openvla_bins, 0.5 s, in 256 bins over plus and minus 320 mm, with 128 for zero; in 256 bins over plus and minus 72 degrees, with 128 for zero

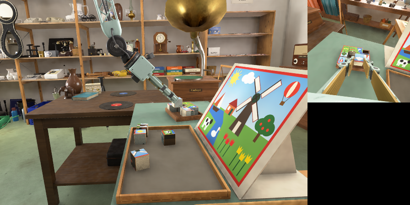R 84 -28 953, 71 63 31, 22 23 -95, 39. Camera 307, -3 -97 -24

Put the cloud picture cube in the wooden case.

128 131 128 128 128 129 43
